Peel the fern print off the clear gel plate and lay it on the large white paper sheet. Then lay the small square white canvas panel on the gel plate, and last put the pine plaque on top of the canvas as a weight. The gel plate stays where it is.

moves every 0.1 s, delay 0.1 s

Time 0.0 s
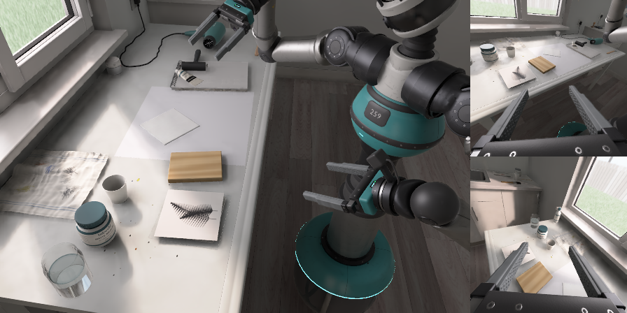C542 R481601457435545439427486567080e531632527 L545639385440545566564478573080e638649342

hold
R499503498500499500500
R497508495500497499493
R496518489501494498500
R495528482501490498494
R496536476501487498500
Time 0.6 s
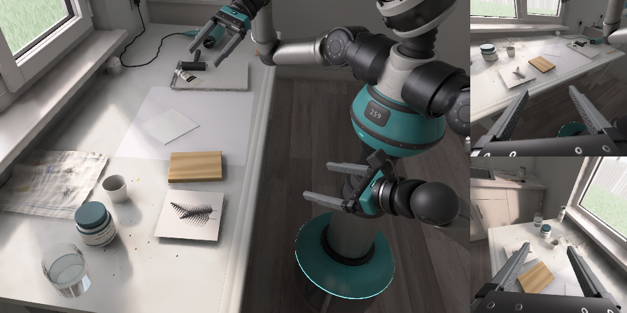C542 R480606454440547435422487562069e531634526 L545639385440545566564478573080e638649342

R497541472502485497494
R498543471502485497500
R498542472502485497494
R497542473502485497500
R496542473501485497494
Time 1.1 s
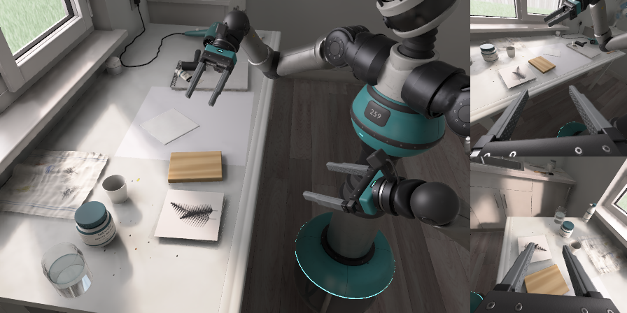C542 R478628439463552423408490538055e533644521 L545639385440545566564478573080e638649342

R496543473501484496500
R496542473502484497494
R496542473502485497500e489510476
R497542474502485497495e489511472
R497540475502486497500e489509471
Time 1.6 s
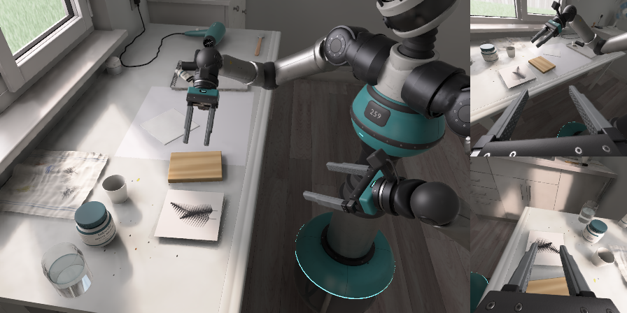C542 R476651424490555417400496509039e529649512 L545639385440545566564478573080e638649342

R497537478502487497500
R498529483501489498500
R498519489501493499500
R499510494501497500500
hold
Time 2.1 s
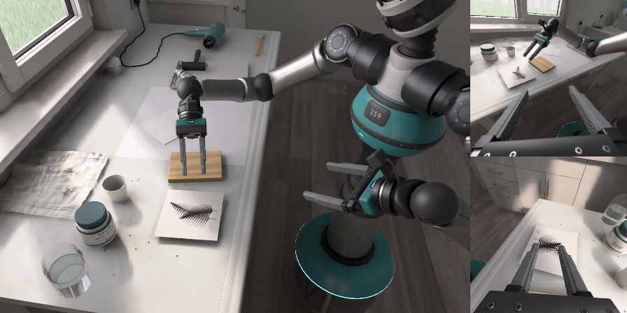C542 R474667415509557419401500489038e524651499 L545639385440545566564478573080e638648342

R500500500500500500500
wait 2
R500503500e500503500 L500503500e500503500
R500510500e500510500 L500510500e500510500
R500518500e500518500 L500518500e500518500
R500524500e501522500 L500523500e500522501
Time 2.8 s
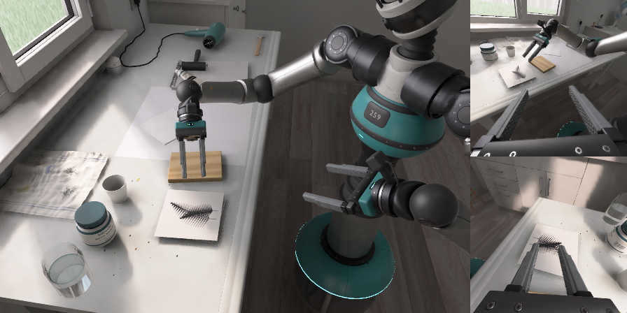C542 R474669414509557419401500489038e523653498 L545641385440545566564478573080e638650342

R500525500e501522500 L500525500e501522502
R500523500e501521500 L500523500e501521501
R500518500e500520500 L500518500e499519499
R500511500e498516500 L500510500e497514497
hold
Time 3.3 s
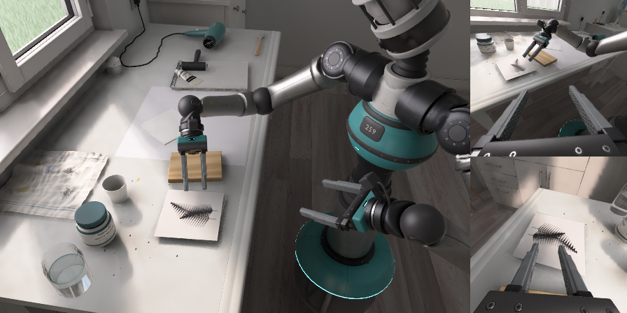C542 R474681414509557419401500489038e524665498 L545653385440545566564478573080e638662342

hold
hold
hold
hold
R500501500
R499503499
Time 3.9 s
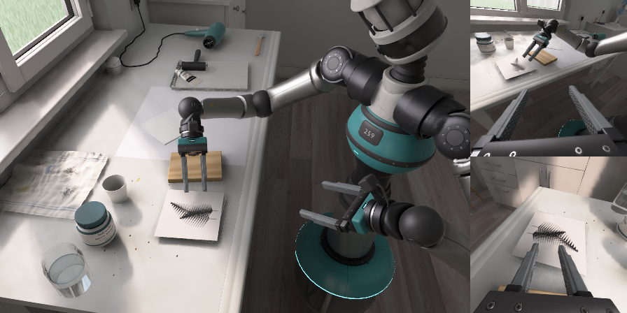C542 R474682414509557419401500489038e523667498 L545654385440545566564478573080e638663342

R499505498500499500500
R499505498
R499504499
R499505500
R499505500
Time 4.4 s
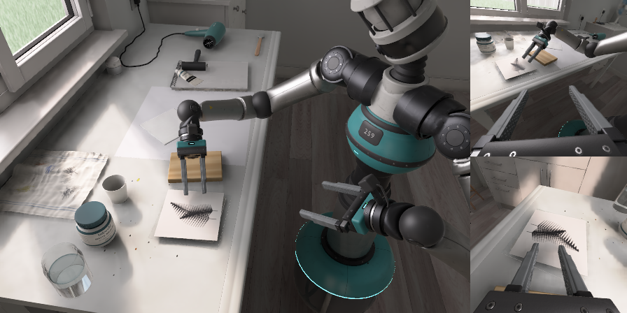C542 R474684414510557419401500488038e523667497 L545654385440545566564478573080e638664342

R500505500
R500505500
R500506500
R500506500
R500500500500500500497
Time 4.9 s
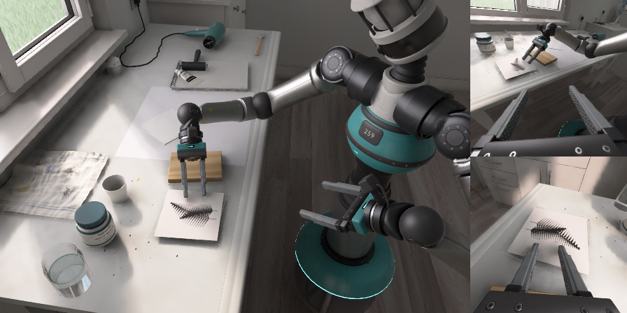C542 R474686414510557418401500488038e524668497 L545654385440545566564478573080e638664342

hold
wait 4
R500502500
R500504500501500499490
R500504500501500499490
R500505500501500500490
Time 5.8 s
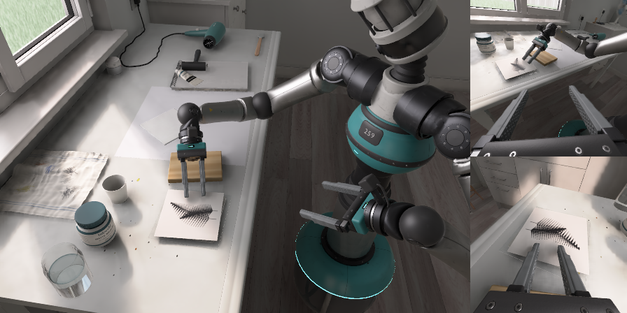C542 R474686414510557418401500488034e524668497 L545654385440545566564478573080e638664342

R502506500501499500490
R502506500501499499490
R501506500501500499491
R501505500501500500492
R502505500501500499495
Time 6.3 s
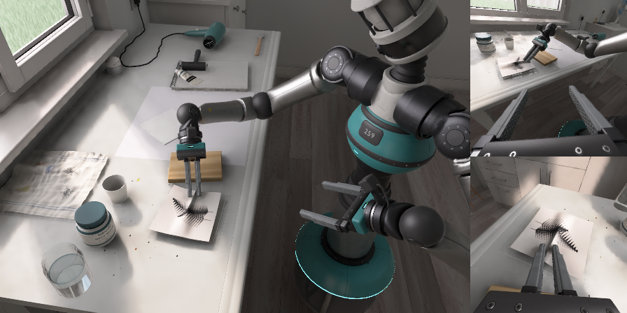C542 R473686414510556418401500488009e524668497 L545654385440545566564478573080e638664342

R502504500
hold
hold
hold
R501500500 L499500500
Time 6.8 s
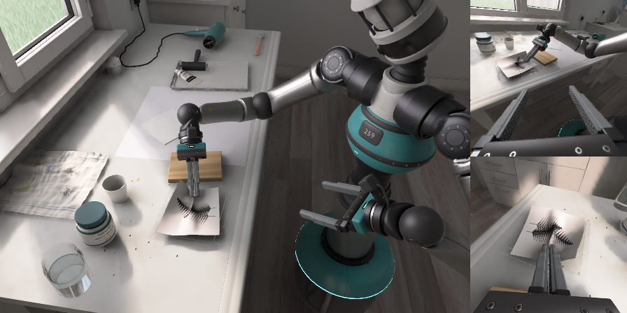C542 R474686414510556418401500488002e524668497 L545654385440545566564478573080e638664342

R501495499 L498500500
R500485498 L496501501
R500477498 L495501502499500500500
R502473503 L493501503499499500500
R504474510 L492502504499499500497
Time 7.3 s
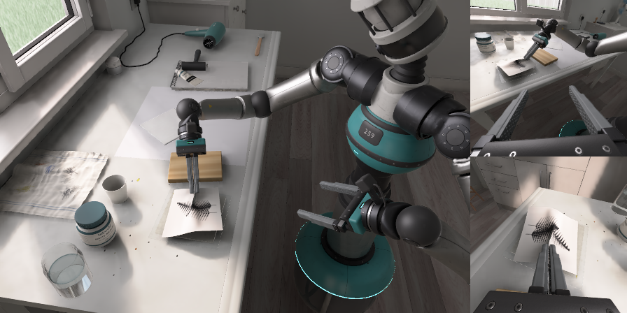C542 R474681413510557419401500488002e522666497 L543654385440546566564478573080e636664341

R508477523 L491502505498499500500
R510482534500501500500 L489502506498499499500
R511487539500505500500e518498534 L488502508498499499500
R511493539500509500500e525501535 L487503508498499500496
R510498536500512500500e530503534 L486503509497499500500
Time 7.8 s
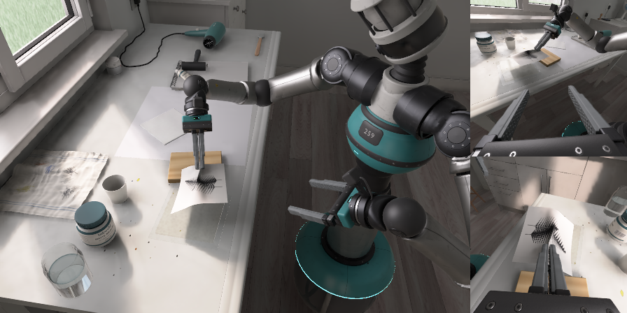C542 R478670427507557418400500492002e526662509 L538655389439548563563480575077e630664341

R508500534499515500500e534505531 L485503511497499500500
R508502533499517500500e538509525 L485504512497498499500
R508503533500518499500e539512518 L486504512497498499496
R508503534500517499500 L487503512497499500500
R508503534500517500500 L487503513497499500500
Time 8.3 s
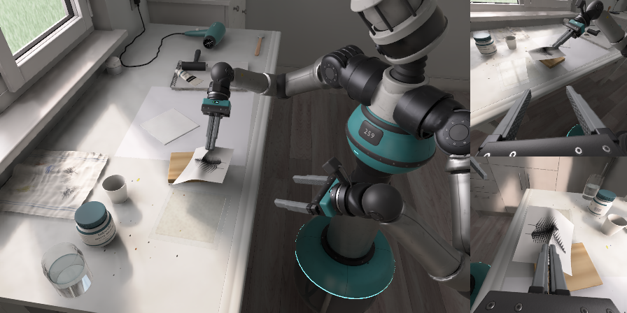C542 R483670446483557420402500521002e545666524 L530657395438552559561484578069e619666342

R508503535500518500500 L487503513497498500500
R507503536500518500500 L488503514498498500496
R506503537500517499500 L489503514498499499500
R504502538500517499500 L490504514497499499500
R500503541501518500500 L490504514497498500500
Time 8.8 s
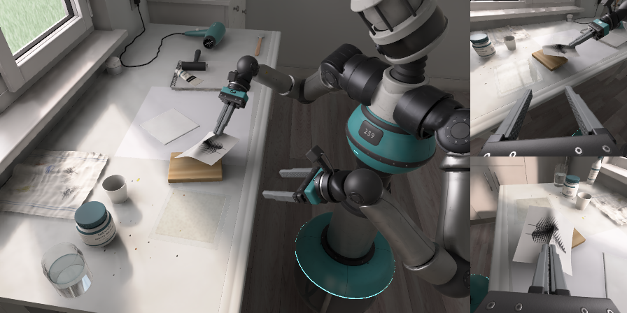C542 R488671465458557429414500551002e567672526 L524659402437555555559487580065e609667345

R499503543501518500500 L491503515497498500496
R499503546500518500500 L491503515497499500500
R500503547500517500500 L492503515497499499500
R502503547500518500500 L492503514497499499500
R504503546500518500500 L492503514498498500496
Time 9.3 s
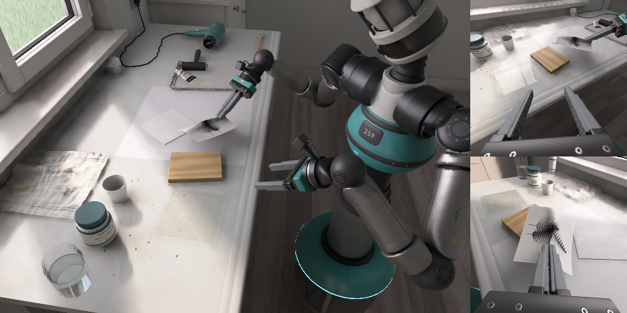C542 R488672489437557448436500577002e582675524 L519661410436558550557491582061e600668349

R506502545500518500500 L492504514498498500500
R508502545500518500500 L492503514497499500500
R510503544500518500500 L491503513497499499500
R512503543500518500500 L491503513497499499496
R513504540500517499500 L491503513498499500500
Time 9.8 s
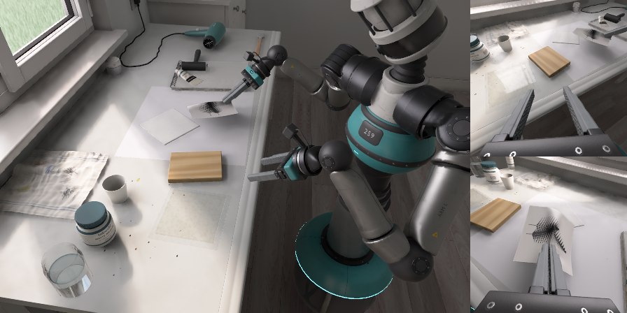C542 R492674514423557471465500594002e594676520 L514662417435561546554495584057e592668354

R514505536500516499500 L491503511498499500500
R515509527500512500500e514506485 L491503510498499500500
R515514517501508500500 L492502509498499500500
R515519507501504500500 L494502508498499499500
R515522500 L495502506498499500497
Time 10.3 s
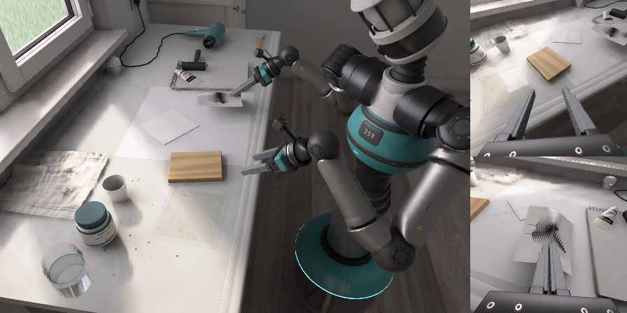C542 R500678531419558492490500599002e602678513 L509664424435563542553498585053e585668359

R514522497 L495501505499499500500
R512519498 L496501504
R508514500 L497501503
R504509501 L498500501499500500500
R502505501 L499500500
